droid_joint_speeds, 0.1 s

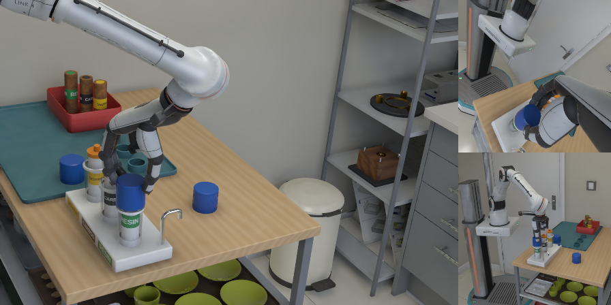R joints 46 39 75 -24 121 167, 457 -342 179, 0 0 -100, -22 98 0, 50, tips 21 31 177, 34 103 178, 8 101 177, -15 61 80, -31 60 72. Torso joints 556. Base. Camera -385 -1318 915, 67 58 -46, 68 -73 8

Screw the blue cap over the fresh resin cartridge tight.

[0.00, 0.03, -0.05, -0.06, 0.08, -0.07, 0.73, -0.015, -0.080, 0.015, 0.005, 0.051, 0.010, 0.000, 0.036, 0.011, 0.000, 0.000, 0.000, 0.000, 0.000, 0.000, 0.000, 0.000, 0.000, 0.00]
